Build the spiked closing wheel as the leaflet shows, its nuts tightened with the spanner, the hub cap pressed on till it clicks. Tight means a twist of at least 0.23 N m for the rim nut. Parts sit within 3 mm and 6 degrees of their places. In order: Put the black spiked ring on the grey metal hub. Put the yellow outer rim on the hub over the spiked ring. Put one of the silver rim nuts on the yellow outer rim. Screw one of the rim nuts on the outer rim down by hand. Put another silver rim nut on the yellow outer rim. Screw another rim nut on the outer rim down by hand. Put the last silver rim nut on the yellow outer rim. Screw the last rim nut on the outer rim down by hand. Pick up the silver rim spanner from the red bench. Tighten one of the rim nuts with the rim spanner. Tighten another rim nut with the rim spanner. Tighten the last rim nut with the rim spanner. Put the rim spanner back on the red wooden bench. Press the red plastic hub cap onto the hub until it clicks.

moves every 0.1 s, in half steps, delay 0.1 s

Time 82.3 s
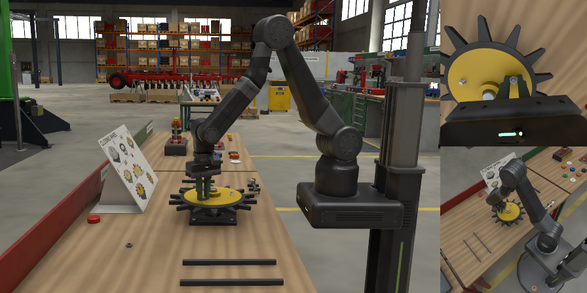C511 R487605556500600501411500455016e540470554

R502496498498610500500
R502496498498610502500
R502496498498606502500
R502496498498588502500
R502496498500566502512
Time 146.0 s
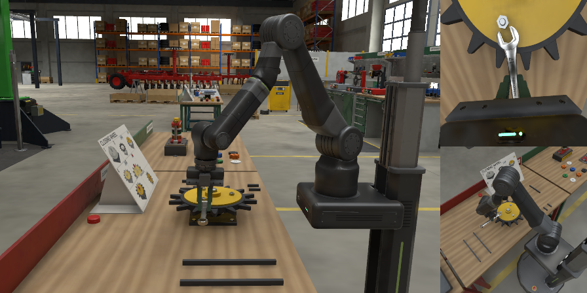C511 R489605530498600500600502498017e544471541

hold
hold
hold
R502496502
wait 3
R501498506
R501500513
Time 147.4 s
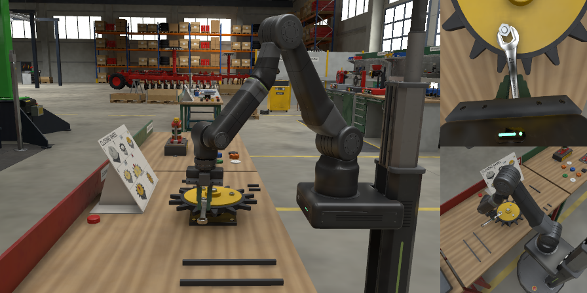C511 R488605533498600500600502498017e543471542

hold
R500498510
R496498518500502500500
R489498514500512500500
R484498507500522500500
R483498505500526500500
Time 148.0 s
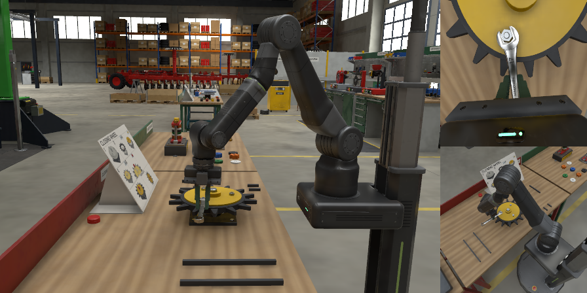C511 R486605535498600500600502492017e542472543

R483498505500528502500
R480498506500528502500
R482498508500528502500
R482498508500530502500
R481498510500530502500
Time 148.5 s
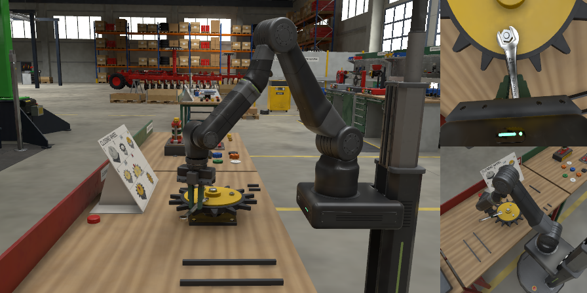C511 R481605535498600500595502468017e540473544

R481498512500530500500
R483498513500528500500
R490498510500518502500
hold
hold
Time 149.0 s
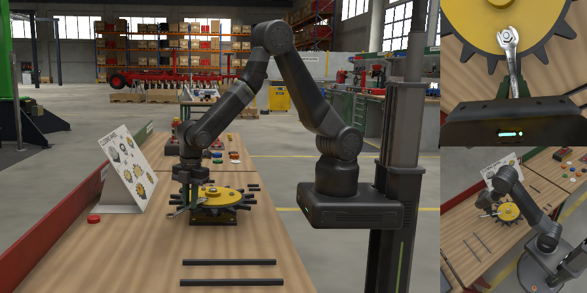C511 R477605537498600501586502450017e537475544

R505498503500496502500
R509496498500490500500
R505492487
R499484475
R496460489500502502500
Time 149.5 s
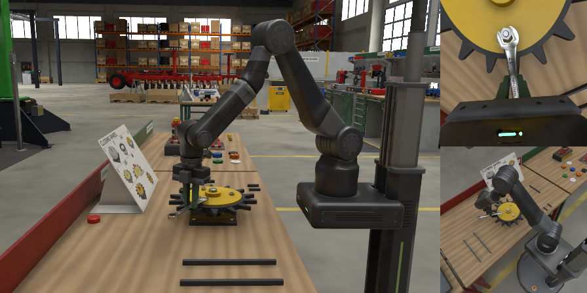C511 R478604535499600501588502453017e538475544

R496440511500508502500
R488454538500520500500
R480482557500530500500
R478498565500534500500
R478498565500534500500
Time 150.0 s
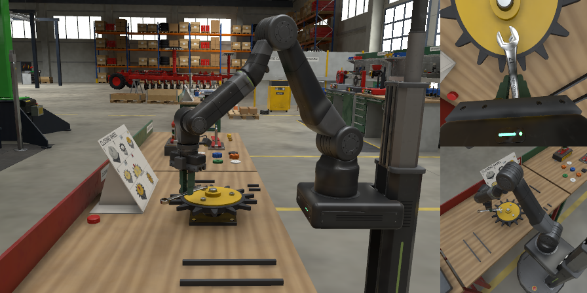C511 R474595543498600501579502439017e541471549

R478498565500534500500
R480498565500534500500
R480498565500534500500
R479496563500534500500
R479498563502534500500
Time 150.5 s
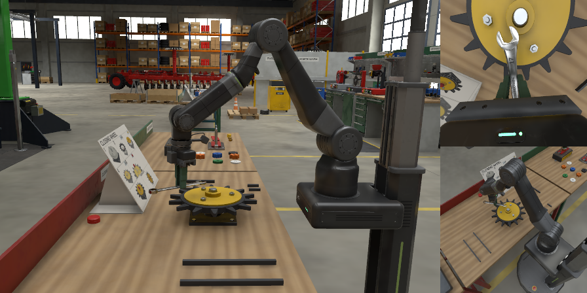C511 R467595560499600501555502416017e536473557

R479502563502534500500
R482520556500530500500
R487536544500524502500
R493540525500514502500
R498532508
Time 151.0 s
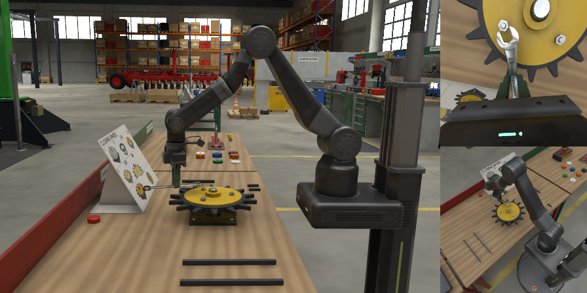C511 R462601575499600502530502405017e530477564

R502518500
hold
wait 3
R502498498
hold
hold
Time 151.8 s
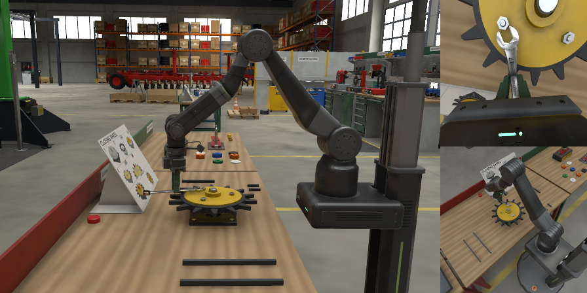C511 R462605575499600502530502405017e527480564

hold
R506500501
R511500504
R511498506
R511498506
hold
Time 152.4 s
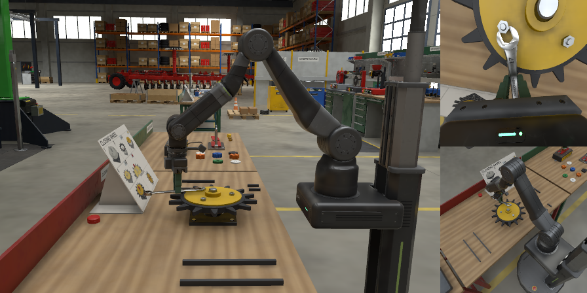C511 R464605575499600502530502405017e528479565

hold
hold
R509498504
R516498512500502500500
R511496517500512500500
R500498518500522500500
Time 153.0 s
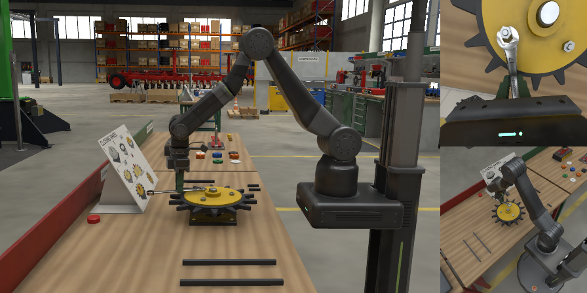C511 R466605577499600502529502404017e528478565

R498500520500528500500
R498498520500528500500
R500498520500528500500
R502498521500528500500
R502498521500530500500
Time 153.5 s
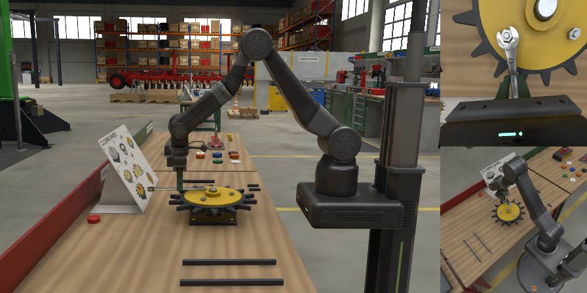C511 R465605582500600502506502400017e528479568

R504498521500530500500
R504498521500530500500
R506498520500528500500
R505498513500518500500
hold
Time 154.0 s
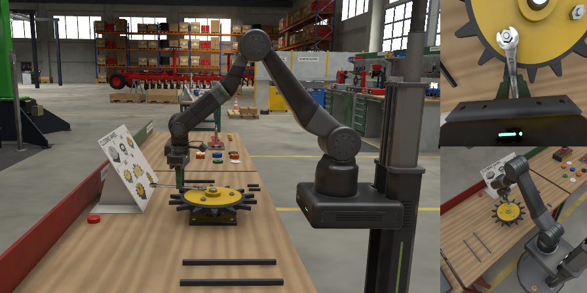C511 R465605587500600502481502402017e527479571

hold
R503498496500496500500
R498496491500490500500
R488488491
R478474495500496500500
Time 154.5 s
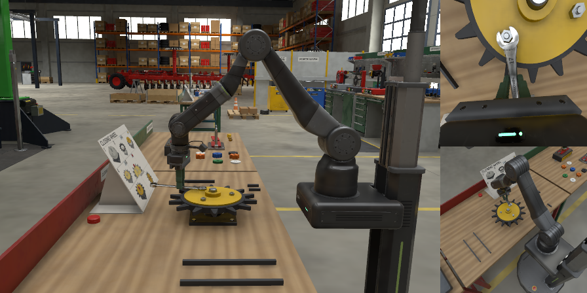C511 R465605587500600502482502402017e527479571

R492452507500492500500
R516436520500486502500
R542452535500476502500
R554482546500466500500
R559498551500462498500
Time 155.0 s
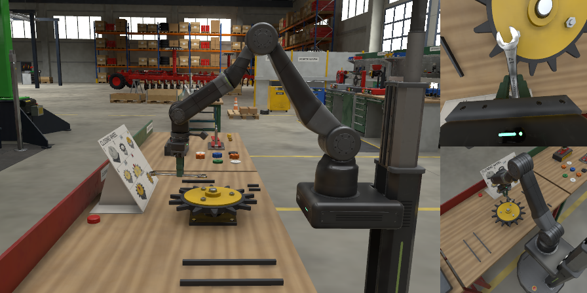C511 R466594591499600502494502400017e534473573

R559500551500462498500
R561498552500462500500
R561498552500462500500
R561498552502462500500
R559498551502462500500
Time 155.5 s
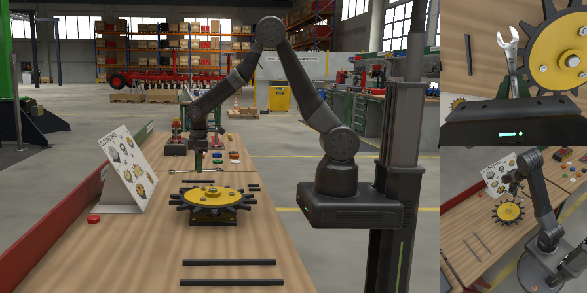C511 R482594605499600501531501405017e542468580

R561498552500462498500
R561498552500464498500
R559498551500464500500
R559498549500462500500
R561498550500462498500
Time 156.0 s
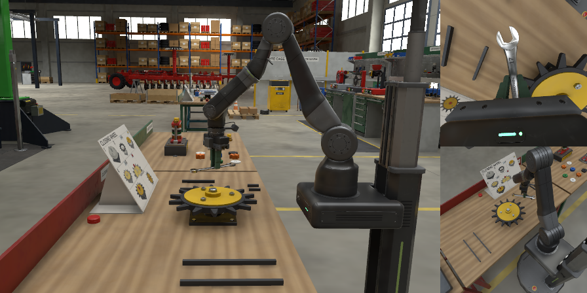C511 R498594620499600500562501422017e549464588

R561498552502462498500
R559498551502462500500
R559498549500462500500
R561498550500462498500
R561498552500462498500
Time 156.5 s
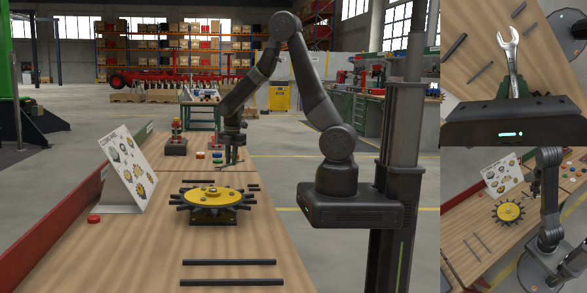C511 R514594634499600500586501449017e556462595

R561498552502462498500
R559498549502464498500
R559498549500464500500
R559506549500462500500
R552532544502466498500
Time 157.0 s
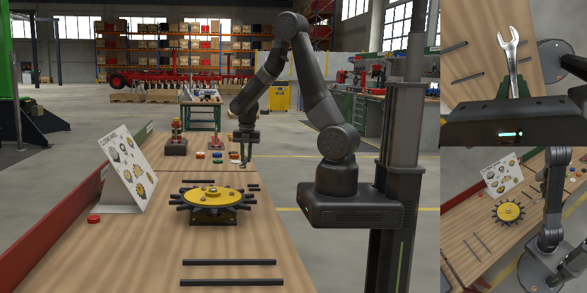C511 R530594648499600499598500483017e563461603

R542560535502474498500
R523568519500484498500
R509564504
R502560498
R500556498
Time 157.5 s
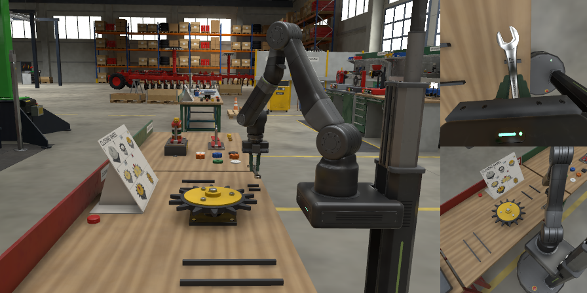C511 R539609656501600499600499503017e557468616

R500550498
R500542498
R502530498
R502520498500500502517
R500510498
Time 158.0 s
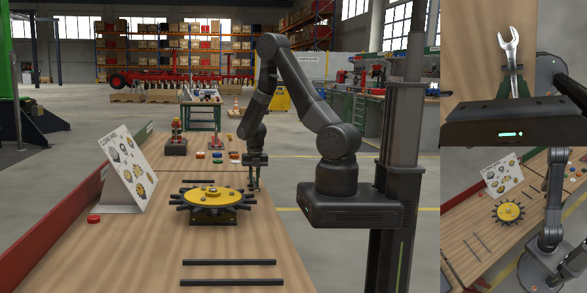C511 R539622656501600500600499503017e549477623

hold
hold
hold
hold
hold
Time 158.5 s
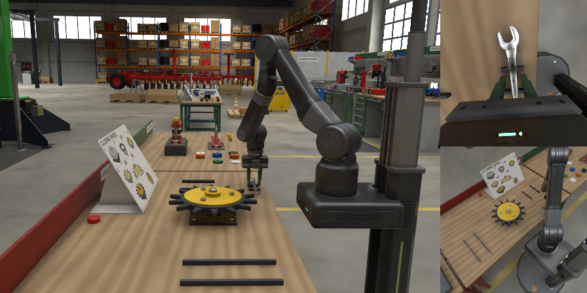C511 R539623656500600499600500503034e549478624

hold
R502474498
R500448498
R492422490502498500500
R482408480504496499500
R467412462506492499500
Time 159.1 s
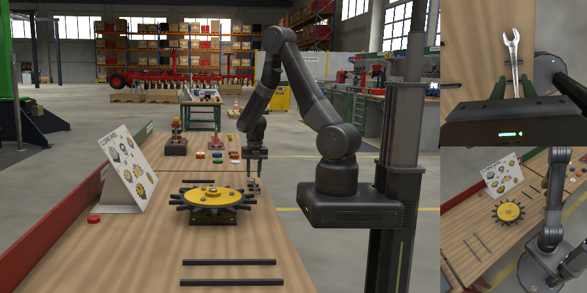C511 R538611655500600501600500504034e554471618

R452426447506488501500
R438450436508484502500
R429470430510482500528
R424488425510482502500
R424496423509482504500
